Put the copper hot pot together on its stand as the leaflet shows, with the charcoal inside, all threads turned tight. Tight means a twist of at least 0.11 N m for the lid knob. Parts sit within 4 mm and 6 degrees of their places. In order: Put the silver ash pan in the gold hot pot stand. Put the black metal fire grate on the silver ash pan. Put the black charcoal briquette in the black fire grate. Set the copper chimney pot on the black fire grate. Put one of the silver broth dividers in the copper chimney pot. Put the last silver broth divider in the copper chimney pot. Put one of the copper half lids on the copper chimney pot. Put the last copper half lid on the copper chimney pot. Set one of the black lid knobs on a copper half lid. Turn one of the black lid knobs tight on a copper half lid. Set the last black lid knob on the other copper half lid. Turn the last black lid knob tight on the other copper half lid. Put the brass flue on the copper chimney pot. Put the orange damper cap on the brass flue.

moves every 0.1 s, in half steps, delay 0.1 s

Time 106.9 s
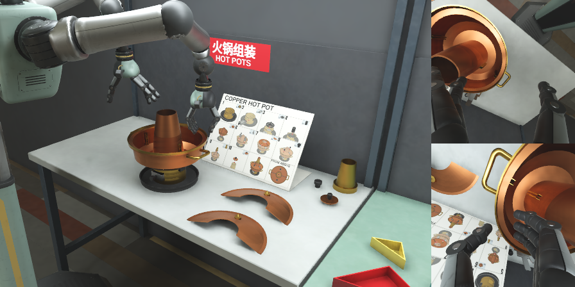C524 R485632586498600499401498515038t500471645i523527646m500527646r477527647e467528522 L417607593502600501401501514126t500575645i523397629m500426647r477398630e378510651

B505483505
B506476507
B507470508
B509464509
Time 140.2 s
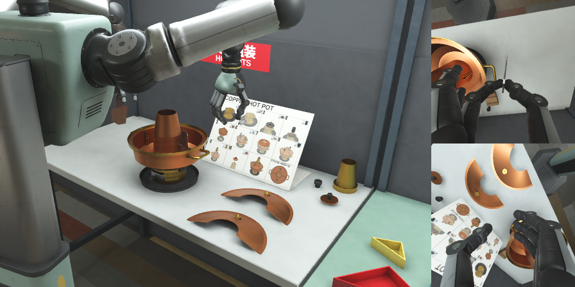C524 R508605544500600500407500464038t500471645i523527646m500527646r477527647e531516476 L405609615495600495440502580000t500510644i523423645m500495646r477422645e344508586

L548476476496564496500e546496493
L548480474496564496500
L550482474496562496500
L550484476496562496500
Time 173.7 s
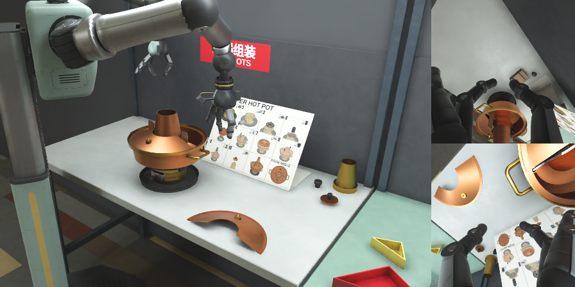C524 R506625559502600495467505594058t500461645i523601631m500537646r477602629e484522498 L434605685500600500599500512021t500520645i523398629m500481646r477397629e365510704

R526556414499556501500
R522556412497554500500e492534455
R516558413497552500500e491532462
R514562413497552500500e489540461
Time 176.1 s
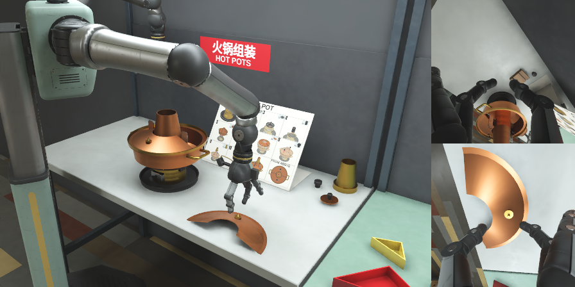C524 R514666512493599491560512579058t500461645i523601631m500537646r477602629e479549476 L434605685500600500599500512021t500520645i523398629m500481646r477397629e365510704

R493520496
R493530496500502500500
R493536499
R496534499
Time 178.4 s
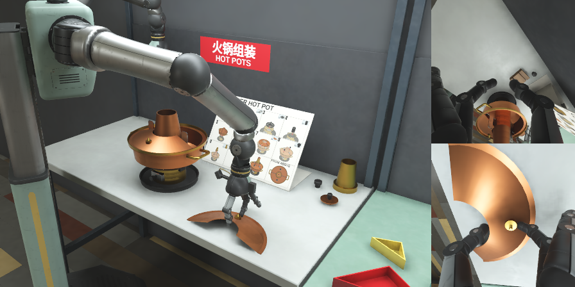C524 R512678511493599491561511579050t500465645i523600631m500533646r477602630e480555478 L434605685500600500599500512021t500520645i523398629m500481646r477397629e365510704

hold
R497500500
Rt500502500i500502498m500499500
Rt500505500m500495500
hold
Rt500499500
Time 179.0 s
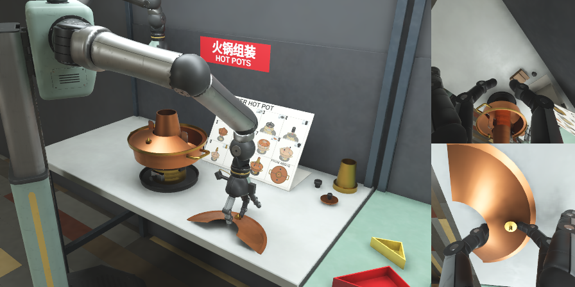C524 R512678511493599491561511579048t500467645i523600632m500532647r477602630e480555478 L434605685500600500599500512021t500520645i523398629m500481646r477397629e365510704

Rt500504499m500494499r500500499
Rt500510498i500500499m500485497r500498502
Rt500517495i500497503m500477493r500495504
Rt500518496i500494504m500476493r500494505
Ri500494504m500475493r500493505
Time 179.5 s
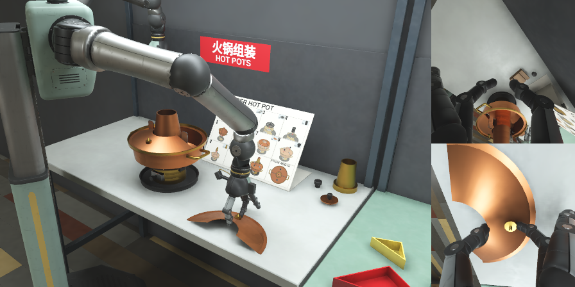C524 R512678511493599491561511579045t500468645i523597634m500530646r477598633e480555478 L434605685500600500599500512021t500520645i523398629m500481646r477397629e365510704

Rt500518496i500494504r500494505
Ri500493504r500494504
Ri500493504r500494504
Ri500493504
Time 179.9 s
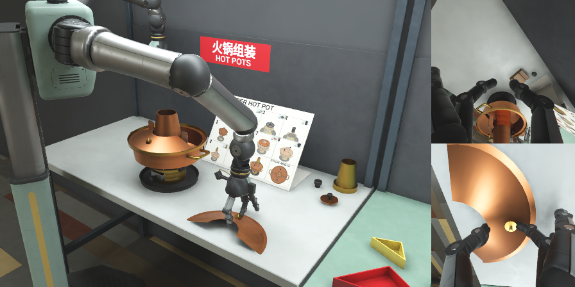C524 R512678511494599492561511579044t500468645i523590639m500530646r477591639e479555478 L433605685500600500599500512021t500520645i523398629m500481646r477397629e365510704

Rt500517495i500493504r500496502
Ri500493504
R500496500r500498501
R500486500i500497501r500496502
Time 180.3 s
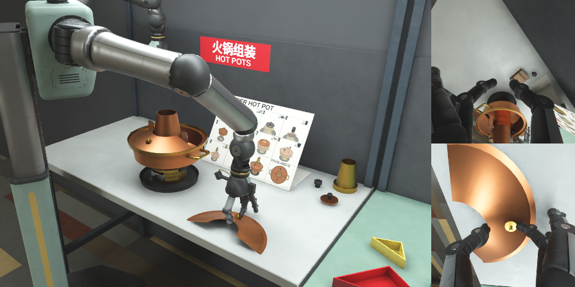C524 R512678511494599492561511579044t500468645i523581644m500530646r477585642e479555478 L434605685500600500599500512021t500520645i523398629m500481646r477397629e365510704

R499470501
R499452501
R500436506m500474492r500497501e501468493
R505418515e504462498
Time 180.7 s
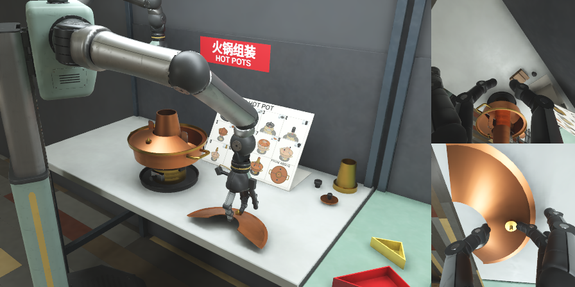C524 R513673511493599491561511579044t500469645i523578645m500531646r477582644e479552476 L434605685500600500599500512021t500520645i523398629m500481646r477397629e365510704

R511406523e503460505 Le504500501
R519406539t500516496i500499500r500498501e511458518
R524414551499500501500
R528422562
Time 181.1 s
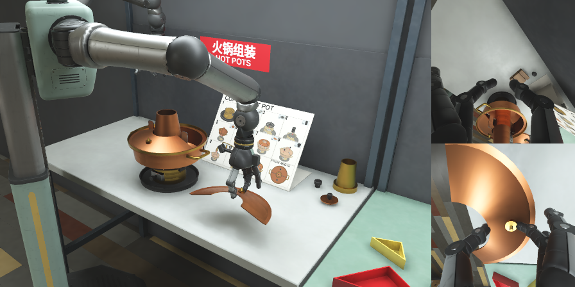C524 R516654517494599492561511579044t500469645i523578645m500531646r477579645e479543476 L433605685500600500599500512021t500520645i523398629m500481646r477397629e365511704

R529428572
R528440579
R527446586e526462588
R522454589e522462595
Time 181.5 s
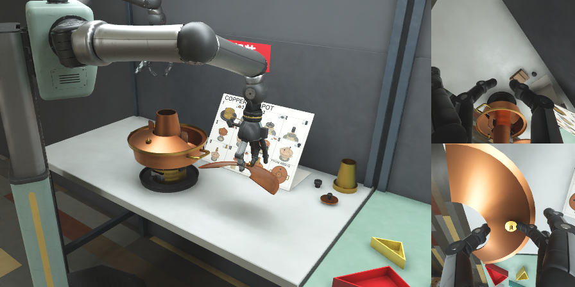C524 R523639532493599491561511579044t500469645i523577645m500531646r477578645e484537487 L434605685500600500599500512021t500520645i523398629m500481646r477397629e365511704

R519458592e518478594
R509468594500502500500e512484597
R503472599e507480603
R494478597e501486595
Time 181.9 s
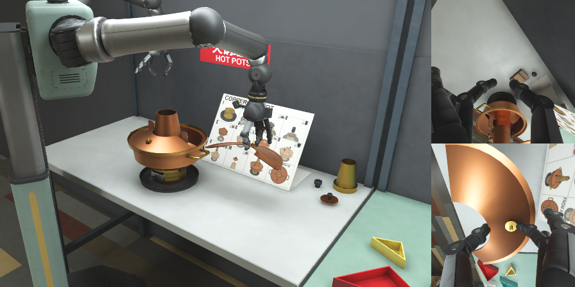C524 R527631553493599491561512578044t500469645i523577645m500531646r477578645e488531507 L434605685500600500599500512021t500520645i523398629m500481646r477397629e365511704

R483482597
R467486597
R457488593e490494577
R447490587e487488572
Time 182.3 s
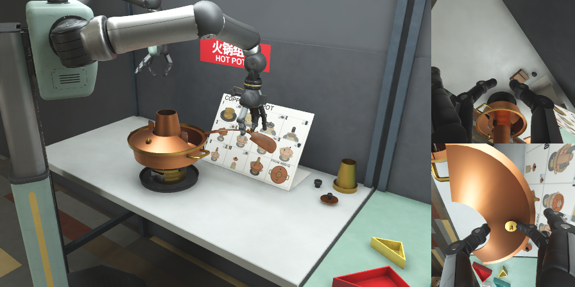C524 R524627575493599491562512578044t500469645i523577645m500531646r477578645e487529526 L434605685500600500599500512021t500520645i523398629m500481646r477397629e365511704

R436492577500502500500e488494559
R425494572e489500549
R419494564e487494545
R415492556e485486540
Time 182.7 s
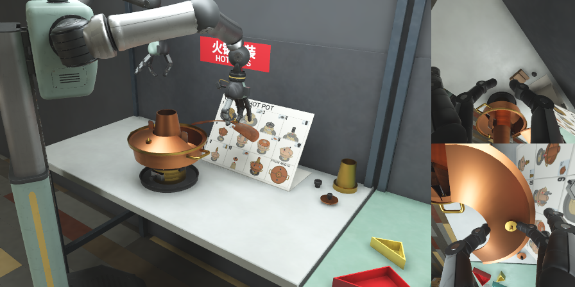C524 R511626594493599491562512577044t500469645i523577645m500531646r477578645e485527538 L433605685500600500599500512021t500520645i523398629m500481646r477397629e365511704

R411494549e486488536
R408496543e489498530
R407494541e490504529
R408498533501502501500e490506529
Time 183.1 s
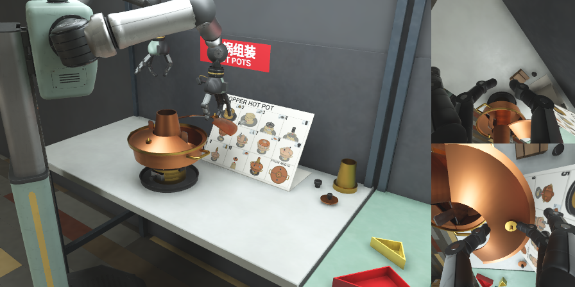C524 R492625606493599491562511577044t500469645i523577645m500531646r477578645e482524545 L433605685500600500599500512021t500520645i523398629m500481646r477397629e365511704

R418500526e489504530
R437500516
R461500508
R480500501
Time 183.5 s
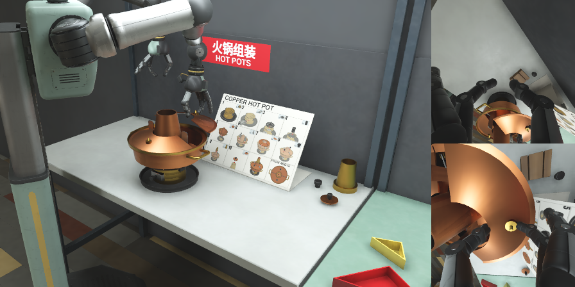C524 R474626613493599491563511577044t500469645i523577645m500531646r477578645e480525550 L433605685500600500599500512021t500520645i523398629m500481646r477397629e365510704

hold
hold
hold
hold
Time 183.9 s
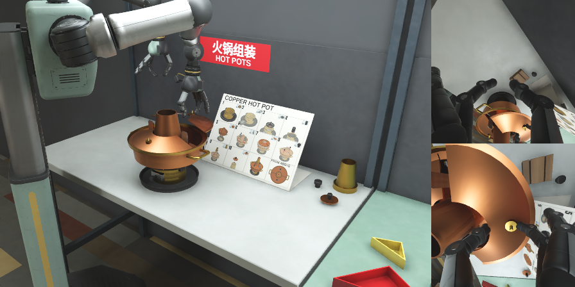C524 R472626613493599492563511577044t500469645i523577645m500531646r477578645e480526551 L434605685500600500599500512021t500520645i523398629m500481646r477397629e365510704

hold
hold
hold
R500498494
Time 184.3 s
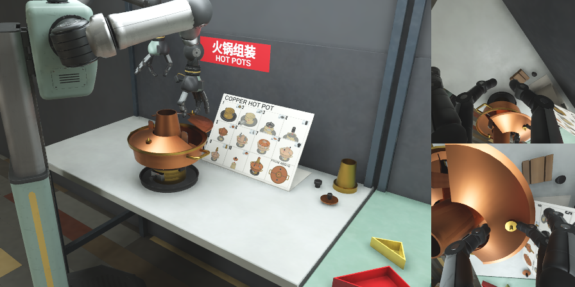C524 R472626613493599492563511577044t500469645i523577645m500531646r477578645e480526551 L433605685500600500599500512021t500520645i523398629m500481646r477397629e365511704

hold
hold
hold
R492506488
R486516480500502500500
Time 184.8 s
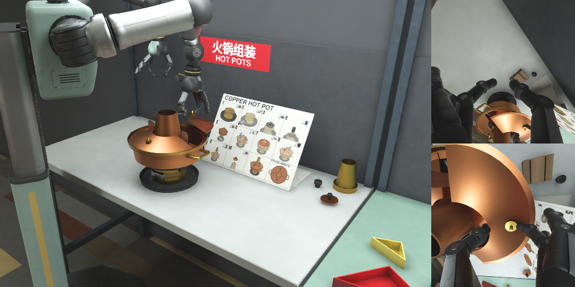C524 R472626613493599492563511577044t500469645i523577645m500531646r477578645e480526550 L433605685500600500599500512021t500520645i523398629m500481646r477397629e365511704

R484524475500504500500
R486524477
R489522482
R492516491
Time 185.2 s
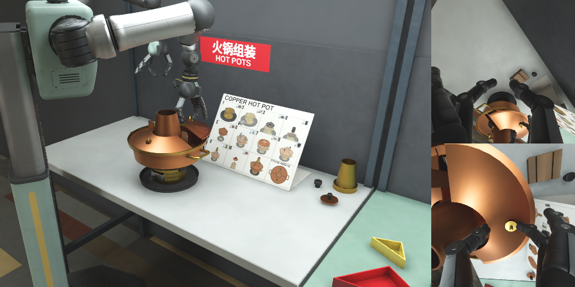C524 R469631609493599492564511576044t500469645i523577645m500531646r477578645e482529548 L433605685500600500599500512021t500520645i523398629m500481646r477397629e365511704

R496508496500502500500
hold
hold
hold
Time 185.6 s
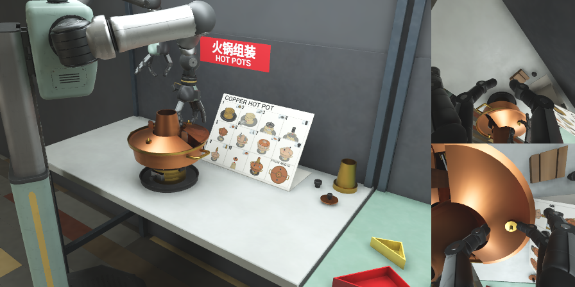C524 R469634608493599492565511575044t500469645i523577645m500531646r477578645e483531547 L433605685500600500599500512021t500520645i523398629m500481646r477397629e365511704

hold
R497500495
R493500493
hold
R494502495t500512497m500480494
Rt500504499m500493499
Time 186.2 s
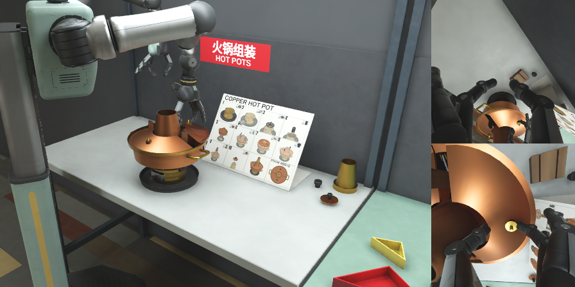C524 R468634608493599492565511575044t500469645i523577645m500531646r477578645e483531547 L434605685500600500599500512021t500520645i523398629m500481646r477397629e365511704

Rt500499500m500500501
Rm500501500
Rt500499500
R495502493t500499500
R495502493497500500500t500498499i500503499m500501500r500503499
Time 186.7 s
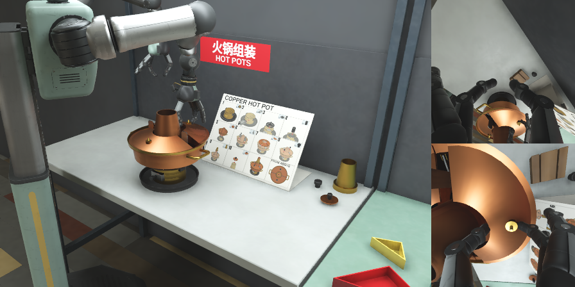C524 R468634608493599492565511575048t500468645i523577645m500533646r477578645e483531547 L433605685500600500599500512021t500520645i523398629m500481646r477397629e365511704

R498498496491500508500t500497499
R503494500481498515500e476490551
R504492504474498520500m500499501e462482573
R507490507474498520500t500501501i500523485r500522485e452486583
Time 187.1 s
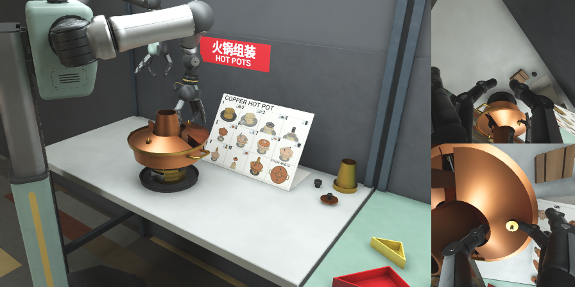C524 R468633608487598484563520575051t500466644i523580644m500535646r477581644e480530552 L433605685500600500599500512021t500520645i523398629m500481646r477397629e365511704

R506492505480498517500t500504501m500495501e457494569
R503494503488500511500m500495500e467498549
R501496499t500505500m500494500
R503498497499500501500t500505500m500494500
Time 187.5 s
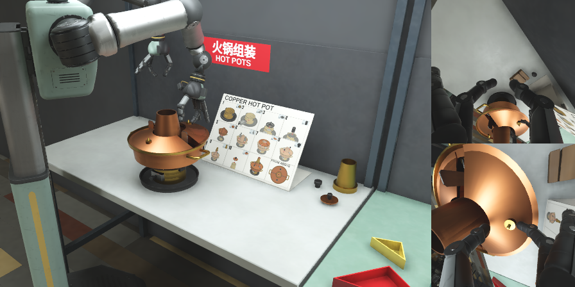C524 R469631609475592470559539571046t500468645i523600631m500531647r477601631e472527566 L433606686500600500599500512021t500520645i523398629m500481646r477397629e365511704

R501500499t500503499m500496499e488500516
R499502499t500507498i500497502m500489497r500499501
R499502499t500511497i500494505m500482494r500495504
Rt500512497i500494505m500481494r500492506
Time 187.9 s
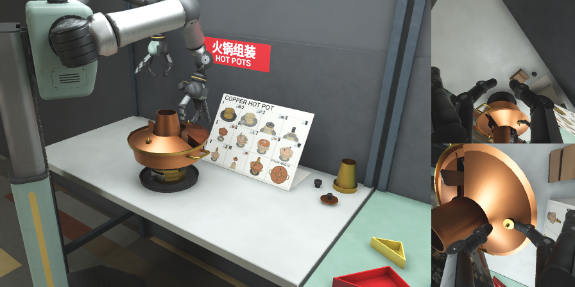C524 R470632610474592469559540570036t500473644i523601630m500526646r477602630e471527568 L433605685500600500599500512021t500520645i523398629m500481646r477397629e365510704

R494500492t500498501i500503497m500505502r500502498
R489500485i500505496m500513505
R488500484m500516505
R488500484m500509502
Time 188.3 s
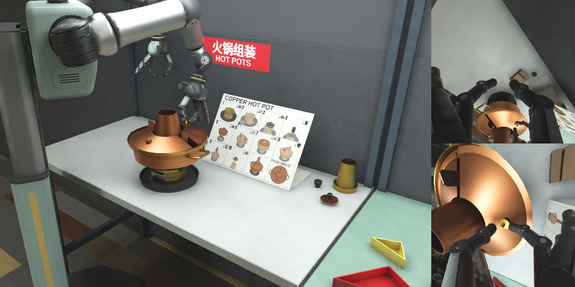C524 R469632609474592469559540570026t500477644i523600631m500521646r477600631e472527566 L433605685500600500599500512021t500520645i523398629m500481646r477397629e365511704

R489500485m500502500
R491504486
R492506488m500499500
R494504489m500500501
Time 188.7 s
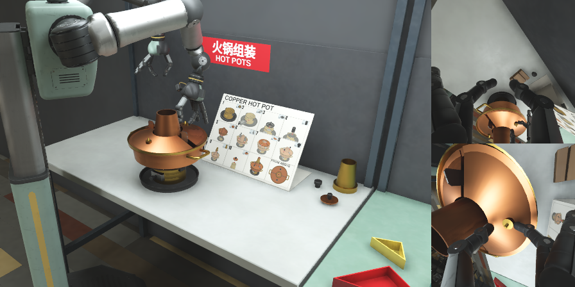C524 R467632607475592470559540570034t500474644i523603629m500526646r477602629e473527564 L433605685500600500599500512021t500520645i523398629m500481646r477397629e365511704

Rm500499500
Rm500498500
R497498497m500497499
hold
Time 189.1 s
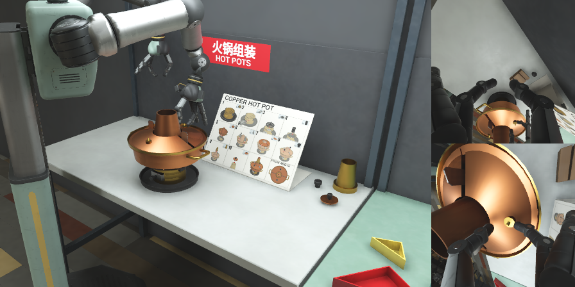C524 R467633606474592470559540570035t500474644i523603629m500527647r477602629e474527563 L433605685500600500599500512021t500520645i523398629m500481646r477397629e365511704

Rm500497499
hold
Rm500497500
hold
R500496497
R503488503501500499500
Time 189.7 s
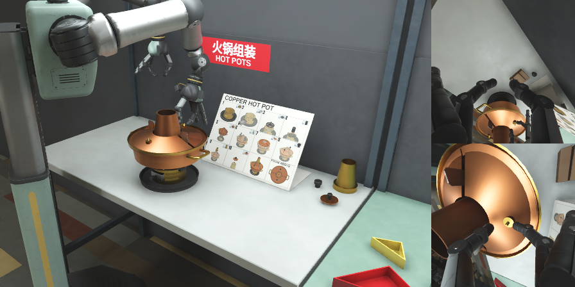C524 R467633606474592469559540570033t500474644i523603629m500525647r477602629e474527563 L433605685500600500599500512021t500520645i523398629m500481646r477397629e365511704

R510476509504500496500
R517464517513500488500m500501500
R520456520523500480500
R515458516527500479500
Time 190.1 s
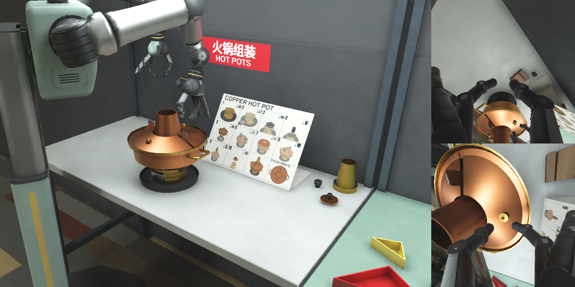C524 R470627609480595476561531573032t500474645i523603629m500524647r477602629e474523561 L433605686500600500599500512021t500520645i523398629m500481646r477397629e365511704

R511468512524500482500m500501500e510466458
R506482505515500489500e503482481
hold
hold
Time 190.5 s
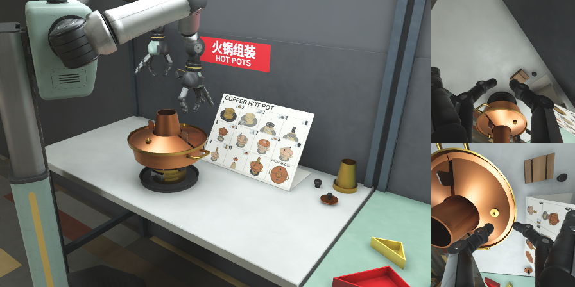C524 R472622612491599489563514576033t500474645i523603629m500525647r477602629e477516552 L433605685500600500599500512021t500520645i523398629m500481646r477397629e365511704

hold
hold
R498498496 B502498508
B507495521
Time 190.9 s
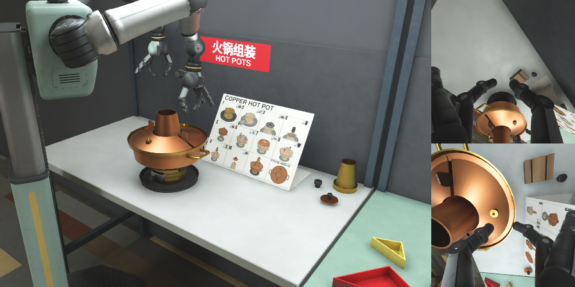C524 R472622612491599489563514576033t500474645i523603629m500525647r477602629e477517552 L433605686500600500599500512021t500520645i523398629m500481646r477397629e365511704

B512493535
R501500499 B516491548
B519489558
B522487566
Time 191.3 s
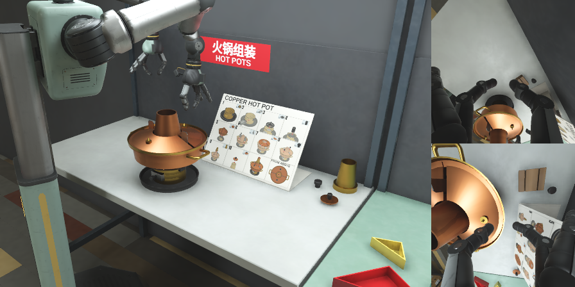C524 R472622625492599489554514583033t500474645i523603629m500525647r477602629e483517563 L425605692500600500597500524021t500520645i523398629m500481646r477397629e357511703

B524486570
B524487570
B522487568
B520488562
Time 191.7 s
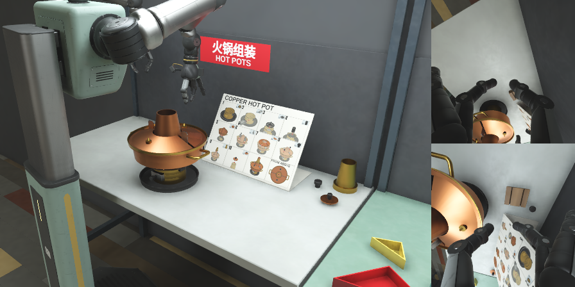C524 R469622646495599487535514593033t500474645i523603629m500525647r477602629e492517588 L408605702500600500590500544021t500520645i523398629m500481646r477397629e339511698

B517490552
B514493541
B509495527
B504497512
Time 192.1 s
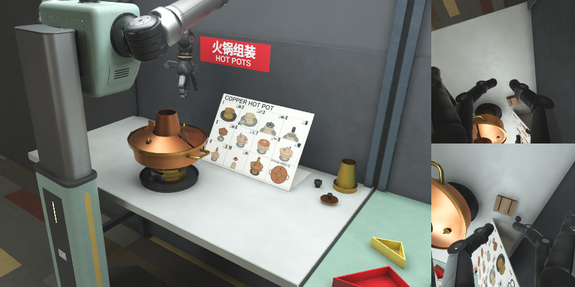C524 R463622660497599486521514597033t500474645i523603629m500525647r477602629e495516608 L395605707500600500582500557021t500520645i523398629m500481646r477397629e326511692

hold
hold
hold
hold
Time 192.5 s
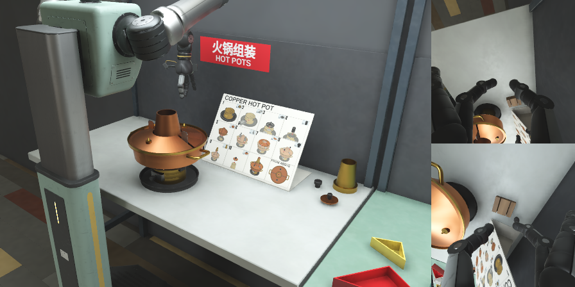C524 R463622661497599487520514597033t500474645i523603629m500525647r477602629e495516610 L394605706500600500582500558021t500520645i523398629m500481646r477397629e325511691

hold
R508512499502492499500t500496500m500503500
R518526498503484497500t500494500m500505500
R531548497505472496500
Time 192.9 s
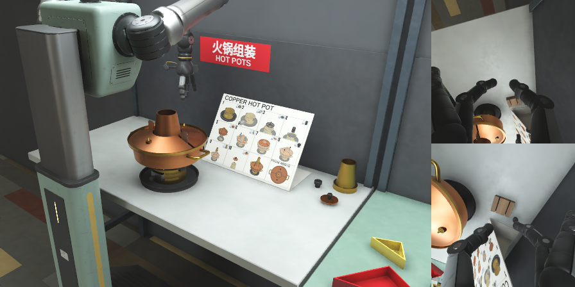C524 R464624661498599487516513598036t500473645i523603629m500526647r477602629e495517611 L394605707500600500582500558021t500520645i523398629m500481646r477397629e325511691

R542568498507460495500
R549582500506452492500
R552586503505450490500
R552588503505450490500e510564509
